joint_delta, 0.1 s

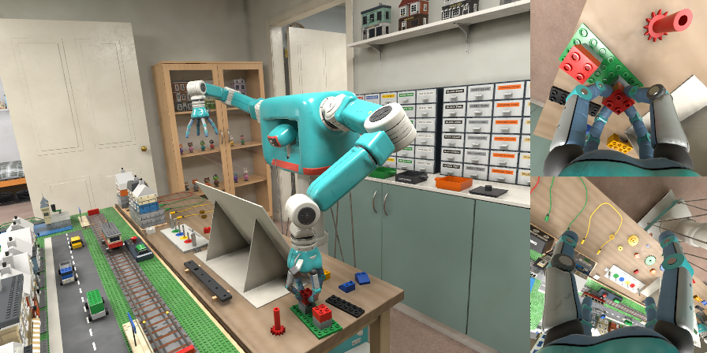R joints 76 101 -55 122 113 -96 -48, 333 -397 1153, 0 1 -100, 0 100 1, 126, tips 0 -73 123, 72 0 123, 0 72 123, -72 0 123. L joints 38 83 -70 89 -93 55 15, 373 538 810, 0 0 -100, 100 -2 0, 25, tips 0 19 122, 20 0 122, 0 -20 122, -19 0 122. Torso joints 499. Base. Camera 748 1149 1269, -42 -88 -22, -89 44 -8

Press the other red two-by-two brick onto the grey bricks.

Rt500500500i500500500r500500500 L498494499493498497499485t500479488i470500481m500530480r530500480 B500500500
